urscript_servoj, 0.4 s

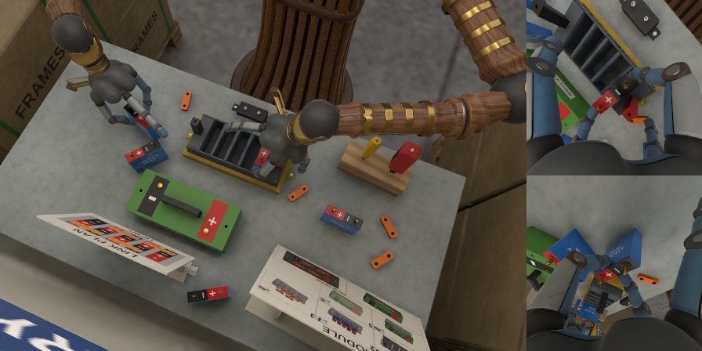R joints 71 79 -96 116 86 -71 -115, 618 -281 912, 12 32 -94, -94 34 0, 28, tips 0 -23 179, 146 0 157, 0 24 179, -146 0 158. L joints 54 81 -94 119 90 -70 64, 587 103 946, 0 -39 -92, -100 0 0, 93, tips 0 55 178, 115 0 177, 0 -57 178, -116 0 177. Torso joints 302. Base. Camera 946 238 1897, -29 -12 -95, -38 92 0
servoj([1.2318, 1.3834, -1.6710, 2.0267, 1.5023, -1.2427, -2.0141]) # right
rq_move(219) # right
set_thumb([0.000, -0.023, 0.179]) # right
set_index([0.146, 0.000, 0.157]) # right
set_middle([0.000, 0.024, 0.179]) # right
set_ring([-0.146, 0.000, 0.158]) # right
servoj([0.9395, 1.4104, -1.6334, 2.0795, 1.5719, -1.2281, 1.1125]) # left
rq_move(134) # left
set_thumb([0.000, 0.055, 0.178]) # left
set_index([0.115, 0.000, 0.177]) # left
set_middle([0.000, -0.057, 0.178]) # left
set_ring([-0.116, 0.000, 0.177]) # left
set_torso([0.302])
set_base([0.000, 0.000, 0.0000])

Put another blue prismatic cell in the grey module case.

servoj([1.2320, 1.3835, -1.6714, 2.0280, 1.5013, -1.2425, -2.0126]) # right
rq_move(243) # right
set_thumb([0.000, -0.014, 0.175]) # right
set_index([0.145, 0.000, 0.159]) # right
set_middle([0.000, 0.012, 0.173]) # right
set_ring([-0.144, 0.000, 0.160]) # right
servoj([0.9420, 1.3854, -1.6605, 2.0724, 1.5387, -1.2151, 1.1050]) # left
rq_move(138) # left
set_thumb([0.000, 0.056, 0.178]) # left
set_middle([0.000, -0.058, 0.179]) # left
set_base([0.000, 0.000, 0.0001])
